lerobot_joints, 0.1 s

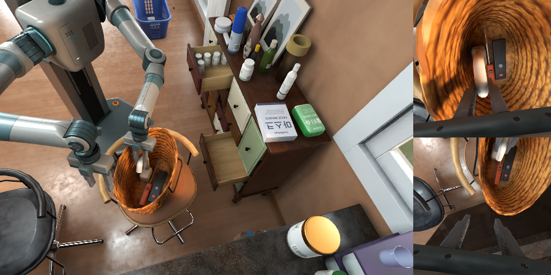R joints 122 54 -122 86 -83 86 -79, 656 -494 598, 9 -17 -98, 96 29 4, 59. L joints 78 -16 -84 54 76 -72 -6, 644 -295 401, 10 -30 -95, 97 25 2, 26. Torso joints 631. Camera 1054 -608 1443, -18 50 -85, 87 49 10
{"right_j1.pos": 122.2, "right_j2.pos": 53.8, "right_j3.pos": -121.8, "right_j4.pos": 86.1, "right_j5.pos": -82.9, "right_j6.pos": 86.4, "right_j7.pos": -79.2, "right_grip.pos": 46, "left_j1.pos": 78.3, "left_j2.pos": -16.2, "left_j3.pos": -84.3, "left_j4.pos": 53.8, "left_j5.pos": 75.9, "left_j6.pos": -72.0, "left_j7.pos": -6.1, "left_grip.pos": 21, "t1.pos": 630.5}

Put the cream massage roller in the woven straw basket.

{"right_j1.pos": 122.1, "right_j2.pos": 53.8, "right_j3.pos": -121.8, "right_j4.pos": 86.1, "right_j5.pos": -82.9, "right_j6.pos": 86.4, "right_j7.pos": -79.2, "right_grip.pos": 46, "left_j1.pos": 78.2, "left_j2.pos": -16.3, "left_j3.pos": -84.3, "left_j4.pos": 53.6, "left_j5.pos": 75.9, "left_j6.pos": -72.1, "left_j7.pos": -6.2, "left_grip.pos": 34, "t1.pos": 630.6}
